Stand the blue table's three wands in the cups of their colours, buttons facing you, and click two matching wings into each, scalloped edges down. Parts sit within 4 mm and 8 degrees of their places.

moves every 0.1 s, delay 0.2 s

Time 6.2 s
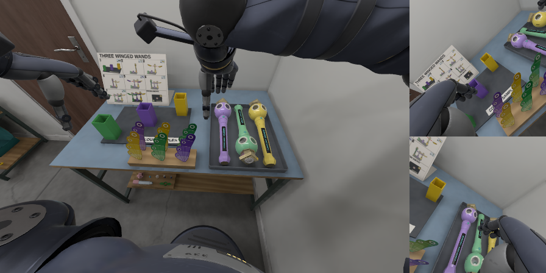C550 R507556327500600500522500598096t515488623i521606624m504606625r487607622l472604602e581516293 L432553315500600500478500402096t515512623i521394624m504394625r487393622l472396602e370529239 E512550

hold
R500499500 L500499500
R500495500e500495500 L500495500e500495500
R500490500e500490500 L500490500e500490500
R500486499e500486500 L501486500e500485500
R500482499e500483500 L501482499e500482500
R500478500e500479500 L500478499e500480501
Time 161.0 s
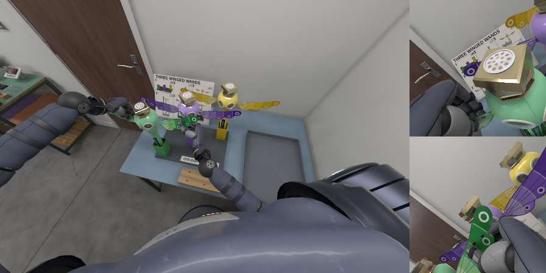C557 R476617340413497550550494587000t527549620i525556627m505549623r490543556l478542551e564632244 L419621354511599505479507402000t501459622i521450624m504448625r488448623l469447610e375575255 E484557

hold
hold
R495503498499501500500 L504501501
R498502495499502501500 L499501502499502499500
R498501497500502501500 L498500501
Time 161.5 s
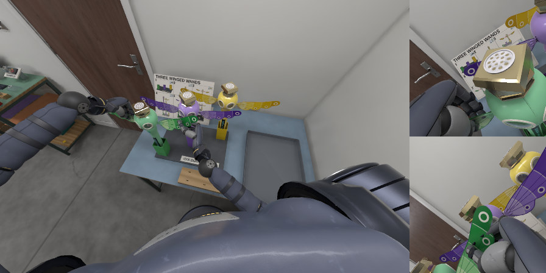C557 R476616340413497550550494586000t527549620i525556627m505549623r490543556l478542551e564632244 L418621354511599505479507402000t501459622i521450624m504448625r488448623l469447610e375575255 E484557

R499501499 L499500500500501500500
Ll502502499
hold
R500500500
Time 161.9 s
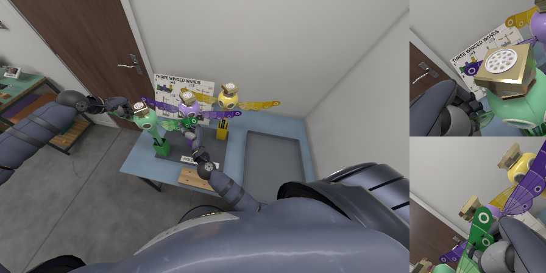C557 R476617339414496552552494585000t527548621i524556627m505549623r490543556l478542551e563632242 L418621354512599504477507403000t502459622i522449624m504448625r488448623l470447610e376574255 E484557

L500500500
Ll501503499
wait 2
R500500501 L500500500499497500500
R501500502 L500500501499495500500
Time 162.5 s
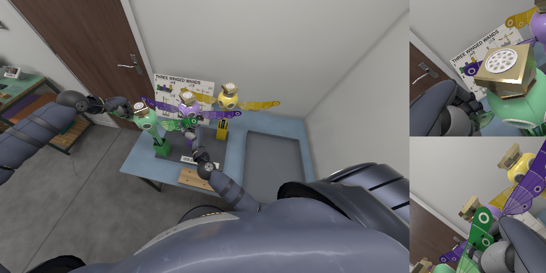C557 R476617339414496552552494585000t527548621i524556627m505549623r490543556l478542551e563632242 L418621354512599504477507403000t502459622i522449624m504448625r488448623l470447610e375575255 E484557

hold
R500500500499500499500 Lt515464482l500502499
hold
R500500500499501500500
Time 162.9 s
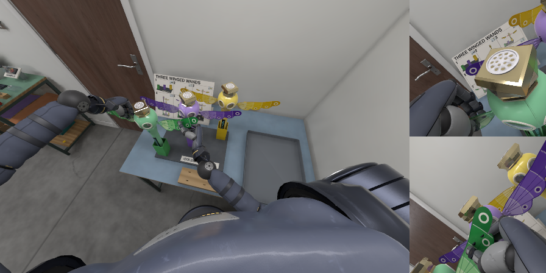C557 R476617339414496552552494585000t527548621i524556627m505549623r490543556l478542551e563632242 L418621354512599504481506402000t502459622i522449624m504448625r488448623l470447610e376575255 E484557

hold
hold
R502500499
R504500499
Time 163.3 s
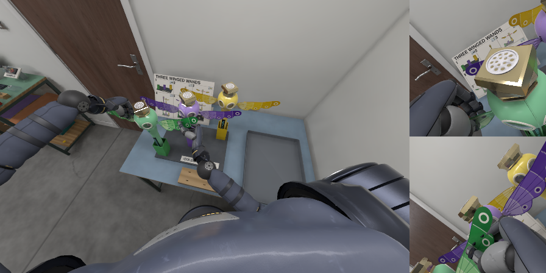C557 R476617339415497552552494585000t527548621i524556627m505549623r490543556l478542551e563632242 L418621354512599504481506402000t502459622i522449624m504448625r488448623l470447610e376575255 E484557

R507500498t494527484i494477490e509498501
R511500498e513498499
R515500497 L498500500
R514500496i494477489m500492495
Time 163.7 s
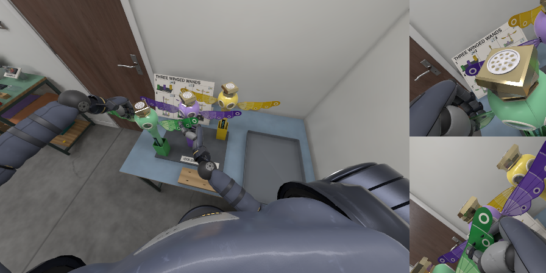C557 R477617339415497552552494585000t527547621i524556627m505549623r490543556l478542551e564632242 L419621354512599504481506402000t503459622i522449624m504448625r488448623l470447610e376575255 E484557

R511500497
R507500498m500494497 Lt514464482
R504499499
hold
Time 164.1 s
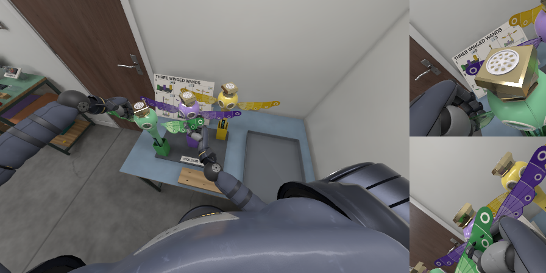C557 R483617338415497552552494585000t528548621i524556627m505544621r490543556l478542551e569631240 L418621354512599504481506402000t502459622i522449624m504448625r488448623l470447610e375575255 E484557

Rt494528483
hold
Rt493525486i495479491m500496498
Rt492518491i496482493m501500500l500500499
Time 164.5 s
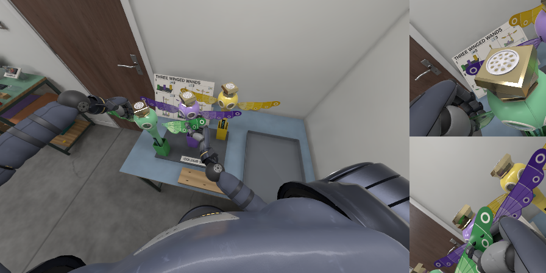C557 R484617337415497552552494585000t528548621i524556627m505544622r490543556l478542551e570631239 L418621354512599504481506402000t502459622i522449624m504448625r488448623l470447610e376575255 E484557

Rt490513494i496486494m501503501
Rt489510496i496487495m501503501
Rt490507498i499488496m500503502 Lt513464482m501509495l500502500
Rt491505499i499490497
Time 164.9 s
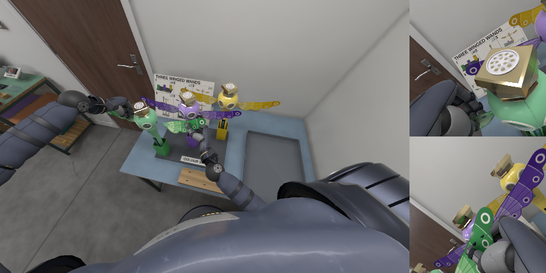C557 R484617337415497552552494585000t527547621i523556627m506546623r490543556l478542551e570631239 L418621354512599504481506402000t502459622i522449624m504448625r488448623l470447610e376575255 E484557

Rt491505498i498491497
Rt492505498i498493497m500499499
Rt492504499i499493498l500500501
Rt493504499i499494498m500499499
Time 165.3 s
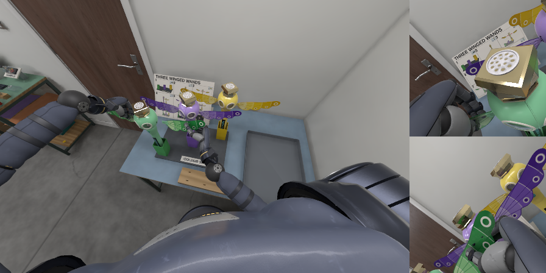C557 R484617337415497552552494585000t526545623i525556627m506551625r490543556l478542550e570631239 L418621354512599504481506402000t502459622i522449624m506448625r488448623l470446610e376575255 E484557

Rt494504499r500499501l501500501
Rt495504498i499495498l501500501 Lt509472488i498511495m499507497r500506497l499502499
Rr500499501 Lt503490497i499504498m499502499r500502499l500501500
Rt496504499i499496499r500500501l501500501 Lt500501500i500499500m500499500r500499500l500499500
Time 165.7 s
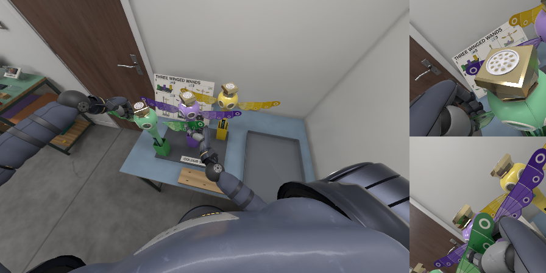C557 R484617337415497552552494585000t522543624i524555627m506552625r490543556l478541551e570631239 L418621354512599504481506402000t502459622i522449624m506448625r488448623l470447610e376575255 E484557

Rm500497499r500500501 Lt501502500i501498500m501498500r500498500l500498500
Lt501503500i501497500m501497500r500497500l500496500
Rm500497498l500499501 Lt501503500i501496500m501496500r501496500l500495500
Lt506512501i500487501m500488500r501487500l501487499
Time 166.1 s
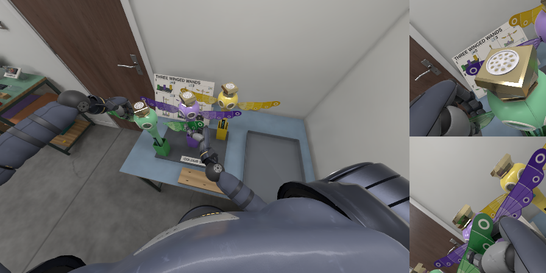C557 R484617337415497552552494585000t521542624i524555627m506551625r490543558l479541552e570631239 L418621354512599504481506402000t501462623i522447624m506446625r487446623l470445610e376575255 E484557

Lt509515501i500484501m499487500r500483500l501486499
Lt509512501i499488501m498488500r500488499
Lt507506500l502493500
Lt504502500r500499499
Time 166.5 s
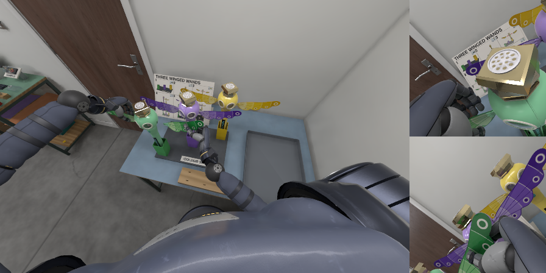C557 R484617337415497552552494585000t521542624i524555627m506551625r490542558l478540553e570631239 L418621354512599504481506402026t509474624i522433625m506434625r488431623l471431609e376575255 E484557

hold
Lt501500501
hold
Ll500501500
hold
R500500500500499500500
R500498499500498500500 L499496500
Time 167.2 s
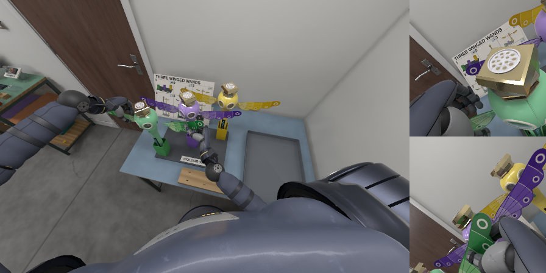C557 R484617337415497552552494585000t521542624i524555627m506551625r490542558l478540553e570631239 L418621354512599504481506402033t515477625i521430625m504429625r488428622l473427610e376575255 E484557

R500496498500496499500 L497492500
R499492495499492498500 L495484500
R498488493499488498500 L492476500500499500500
R498485491498485497500 L489468496500497500500
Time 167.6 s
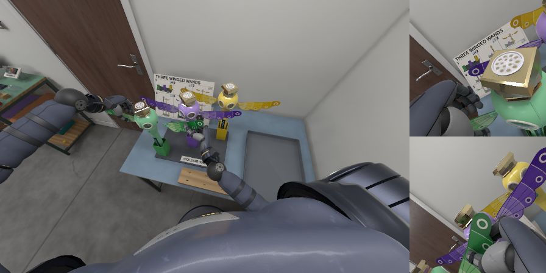C557 R484616337412498548548494587000t521542624i524555627m506551625r490542558l478540553e572631240 L417618354512599504481506402033t515477625i521430625m504429625r488428622l473427610e375574255 E484557

R498484490498483496500 L488463490500494499500
R497484490498482496500 L491459480500491498500
R497484490497481496500 L496457471500488496500
R497483489497481496500 L506459464499487495500e488481475
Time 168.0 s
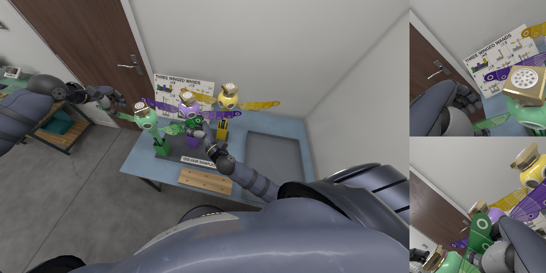C557 R482610332404503527527495596000t521542624i524555627m506551625r490542558l478540553e587627254 L412604351513599505488506401033t515477625i521430625m504429625r488428622l473427610e373569252 E484557

R497484489498482496500 L518463460498487494500
R497485491498484497500 L533471461495490492500
R498487493498485497500 L545480466493493491500
R498491495499489497500 L554491474491495492500
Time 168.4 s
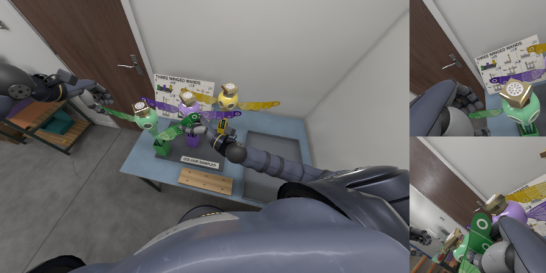C557 R481604327400509503503498600000t521542624i524555627m506551625r490542558l478540553e602614276 L416589338518598507505506400033t515477625i521430625m504429625r488428622l473427610e368562242 E484557

R499494497499493498500 L559499482489497493500
L561505488488498494500e517501544
L559508492489499495500e520501545
R501500500 L550512494492499497500
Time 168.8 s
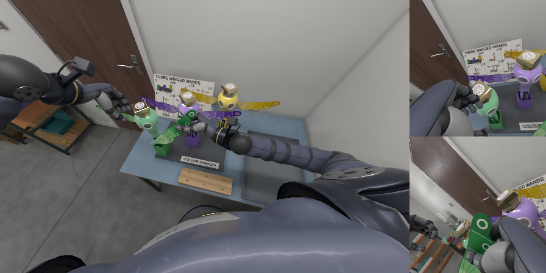C557 R480599324402512486486500599000t521542624i524555627m506551625r490542558l478540553e607604287 L441584325531595496514491401033t515477625i521430625m504429625r488428622l473427610e370561250 E484557

L537514495495500498500
L522513496498500499500
L510511496
L503506497
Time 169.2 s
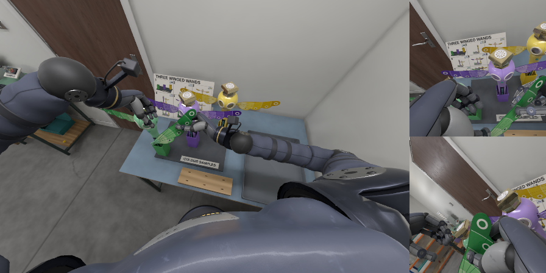C557 R480599323402512486486500599000t521542624i524555627m506551625r490542558l478540553e607603288 L460588322534593486515480403033t515477625i521430625m504429625r488428622l473427610e378562266 E484557

hold
hold
hold
hold
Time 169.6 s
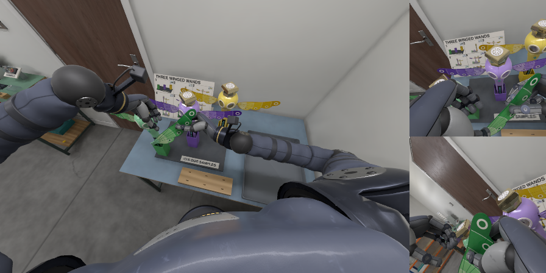C557 R480599324402513486486500599000t521542624i524555627m506551625r490542558l478540553e608603288 L462591321535593486515480403033t515477625i521430625m504429625r488428622l473427610e380563268 E484557

L499502499502500499500t500495500i500504500m500504500r500505500l500503500
L499504498504500497500t500494500i500505500m500505500l500504500
L500509497506500496500t500494500i500505500m500505500r500505500l500504500
L502513496507500496500t500495500i500505500m500505500r500505500l500505500
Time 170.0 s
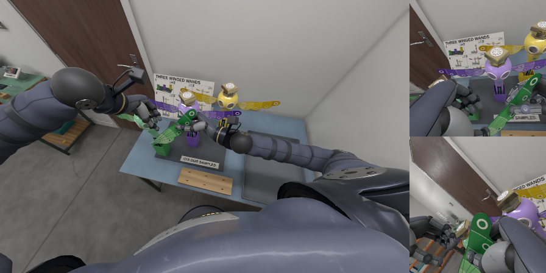C557 R480599324402513486486500599000t521542624i524555627m506551625r490542558l478540553e607603288 L462591321536593488515482403028t515475625i521432625m504431625r488431622l473429610e379564267 E484557

L505517495505500497500t500495500i500505500m500505500r500505500l500505500
L508519496t500495500i500505500m500505500r500505500l500506500
L510521497501500499500t500495500i500505500m500505500r500505500l500506500
L511520497t500495500i500505500m500505500r500505500l500506500
